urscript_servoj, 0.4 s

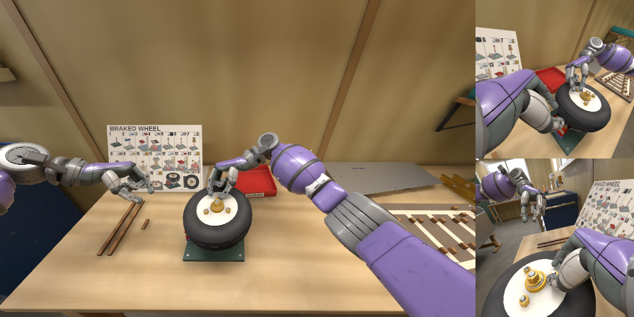R joints 85 11 -50 55 106 -83 -21, 505 64 993, -63 34 -69, 40 91 9, 6, tips 14 34 123, 16 66 125, 7 44 74, -10 40 66. L joints 64 74 -40 97 128 -62 -4, 454 247 1046, -32 -67 -67, -90 43 0, 9, tips 15 -30 125, 16 -64 125, 7 -44 75, -10 -40 66. Torso joints 455. Base. Head 0 34. Camera 164 0 1359, 83 0 -56, 0 -100 0
servoj([1.4802, 0.1915, -0.8751, 0.9593, 1.8489, -1.4496, -0.3674]) # right
rq_move(238) # right
set_thumb([0.014, 0.034, 0.123]) # right
set_index([0.016, 0.066, 0.125]) # right
set_middle([0.007, 0.044, 0.074]) # right
set_ring([-0.010, 0.040, 0.066]) # right
servoj([1.1097, 1.2883, -0.6905, 1.6854, 2.2409, -1.0780, -0.0625]) # left
rq_move(230) # left
set_thumb([0.015, -0.030, 0.125]) # left
set_index([0.016, -0.064, 0.125]) # left
set_middle([0.007, -0.044, 0.075]) # left
set_ring([-0.010, -0.040, 0.066]) # left
set_torso([0.455])
set_base([0.000, 0.000, 0.0000])
set_head([0.0012, 0.6004])

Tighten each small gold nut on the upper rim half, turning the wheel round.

servoj([1.4838, 0.1824, -0.8748, 0.9401, 1.8502, -1.4566, -0.3769]) # right
rq_move(226) # right
set_thumb([0.015, 0.029, 0.124]) # right
set_index([0.015, 0.066, 0.125]) # right
set_middle([0.006, 0.043, 0.074]) # right
set_ring([-0.010, 0.040, 0.065]) # right
rq_move(231) # left
set_thumb([0.014, -0.029, 0.124]) # left
set_index([0.015, -0.064, 0.125]) # left
set_middle([0.006, -0.044, 0.074]) # left
set_base([0.000, 0.000, -0.0001])
